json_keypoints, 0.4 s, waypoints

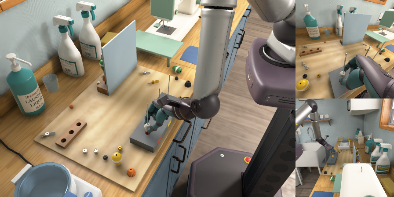R 449 250 957, 43 25 -87, 50 -87 0, 10, tips 15 29 125, 15 64 126, 7 44 67, -10 41 59, -21 41 54. Base. Camera 338 780 1608, 15 -70 -70, -98 -22 0
{"arm": {"points": [396.9, 219.3, 1060.8, 441.2, 262.5, 956.9, 456.1, 236.7, 956.8], "thumb": [14.8, 29.1, 124.6], "index": [15.1, 63.8, 125.5], "middle": [6.7, 43.9, 66.5], "ring": [-9.5, 41.5, 59.1], "little": [-21.3, 40.7, 53.9]}, "base": [0.0, 0.0, 0.000]}

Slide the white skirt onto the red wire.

{"arm": {"points": [396.4, 218.7, 1062.0, 441.2, 261.1, 958.1, 455.1, 237.0, 958.0], "thumb": [13.8, 29.1, 124.6], "index": [15.1, 62.8, 125.5], "middle": [6.6, 43.9, 66.4], "ring": [-9.6, 41.1, 59.5], "little": [-21.3, 40.4, 54.3]}, "base": [-0.1, 0.1, 0.000]}
